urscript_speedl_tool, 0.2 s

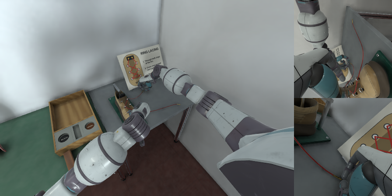R -22 704 794, -4 100 2, -89 -4 45, 0, tips 24 44 133, 27 69 136, 9 55 82. L -79 556 449, -58 58 58, -70 1 -71, 7, tips 21 -39 153, 23 -78 155, 9 -54 93. Base. Head -23 45. Camera 1536, 0 71 70, 100 0 0

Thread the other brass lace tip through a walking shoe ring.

speedl(in_tool([0.003, -0.219, -0.042, 0.03, -0.03, 0.88]), a=5) # right
rq_move(242) # right
set_thumb([0.000, -0.011, 0.000]) # right
set_index([0.000, 0.012, 0.000]) # right
set_middle([-0.002, -0.002, 0.019]) # right
speedl(in_tool([0.000, 0.000, 0.000, 0.00, 0.00, 0.00]), a=5) # left
rq_move(240) # left
set_thumb([0.000, 0.000, 0.000]) # left
set_index([0.000, 0.000, 0.000]) # left
set_middle([0.000, 0.000, 0.000]) # left
set_base([0.000, 0.000, 0.00])
set_head([0.00, 0.00])
